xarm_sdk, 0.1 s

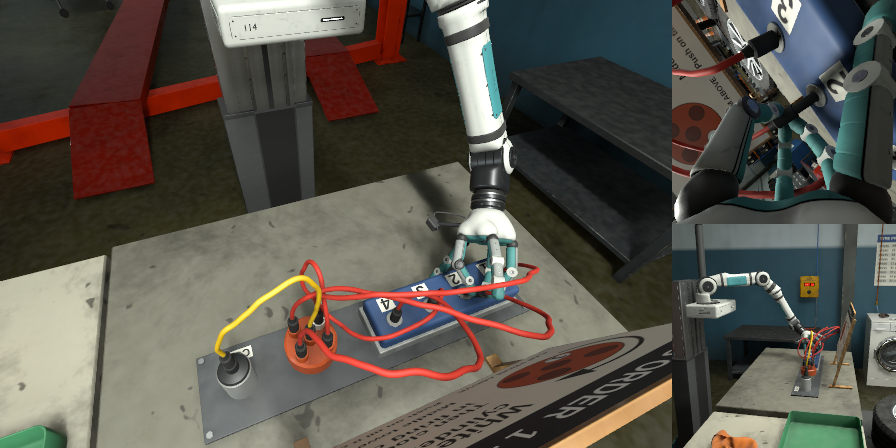R 746 207 114, 72 -42 -55, 38 90 -20, 13, tips 0 -14 145, 108 -40 132, 7 12 146, -8 13 145, -89 -29 145. Base. Camera 930 -163 637, -61 26 -75, 36 93 2
arm.set_servo_cartesian([746.4, 206.6, 114.4, -160.1, 54.1, 173.4])
arm.set_gripper_position(71)
arm.move_thumb(0.0, -14.5, 145.5)
arm.move_index(107.8, -40.0, 132.3)
arm.move_middle(7.3, 12.4, 145.6)
arm.move_ring(-7.5, 12.9, 144.8)
arm.move_little(-89.3, -28.5, 144.9)
base.move(0.0, 0.0, 0.0)

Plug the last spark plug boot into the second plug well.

arm.set_servo_cartesian([750.0, 206.2, 111.0, -160.7, 56.3, 173.4])
arm.set_gripper_position(0)
arm.move_thumb(0.0, 9.2, 128.8)
arm.move_index(99.6, -32.1, 140.8)
arm.move_middle(-3.9, -6.0, 131.7)
arm.move_ring(2.7, -4.3, 132.4)
arm.move_little(-89.4, -28.5, 144.8)
base.move(0.1, 0.0, 0.0)
